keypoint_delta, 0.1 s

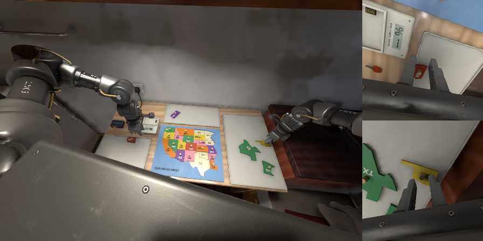R 529 672 308, 1 100 0, 85 0 52, 24. L -229 616 336, 0 100 0, -2 0 -100, 24. Base. Camera 730, 0 83 56, 100 0 0

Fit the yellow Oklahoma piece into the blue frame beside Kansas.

R499511499 L500500500499500500499500500 B500500500
